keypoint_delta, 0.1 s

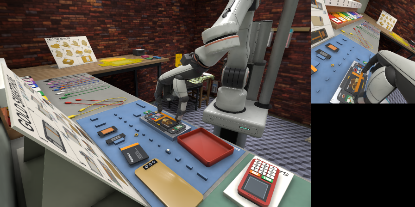R 44 284 556, -10 99 -7, -65 -1 76, 49, tips 21 19 177, 21 113 178, 9 64 89, -15 60 79, -31 60 72. Base. Camera 344, 0 41 91, 100 1 0

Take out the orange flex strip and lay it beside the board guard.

R495500500491501512510501489t502525497i502477497m500500500r500501500l501500500 B500500500
